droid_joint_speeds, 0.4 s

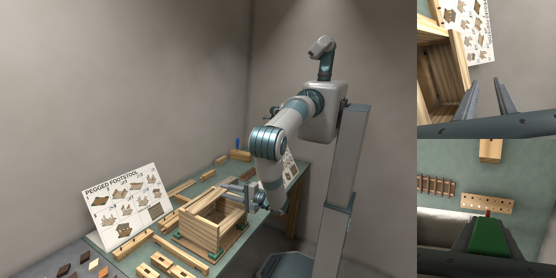R joints 82 74 -110 115 75 -66 45, 457 -452 209, 0 0 -100, 0 -100 0, 42. L joints 143 94 125 121 -89 -85 -124, 306 505 262, 99 0 -11, 11 0 99, 34. Torso joints 929. Base. Camera -212 1335 823, 56 -77 -31, -80 -59 1

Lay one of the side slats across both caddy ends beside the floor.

[-0.04, -0.01, -0.01, -0.02, -0.03, 0.04, 0.00, 0.75, 0.00, 0.00, 0.00, 0.00, 0.00, 0.00, 0.00, 0.73, 0.000, 0.000, 0.000, 0.000]
